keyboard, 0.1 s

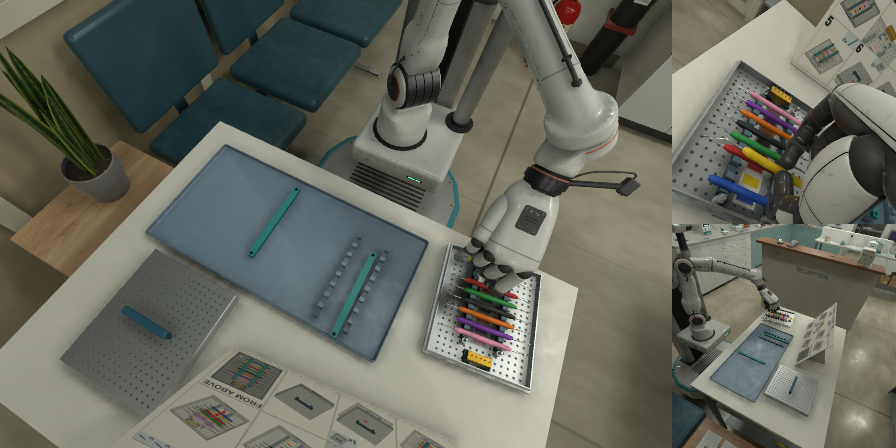R 327 628 237, -2 100 0, -46 -1 -89, 0, tips 25 56 155, 26 81 156, 9 63 89, -14 60 80, -31 59 72. Base. Camera 682, 4 88 47, 100 -4 0

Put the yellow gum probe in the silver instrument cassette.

> d3 f3 s1
